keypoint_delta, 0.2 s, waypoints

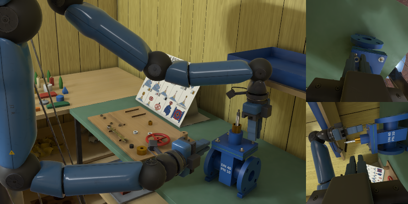R 161 496 920, 69 0 72, 0 100 0, 7. L 345 521 1042, 5 100 -1, -69 2 -72, 14. Base. Camera 1497, 1 37 93, 100 -2 0

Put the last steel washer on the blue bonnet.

R500500500499495500499504500 L506505502492500505486502499 B500500500
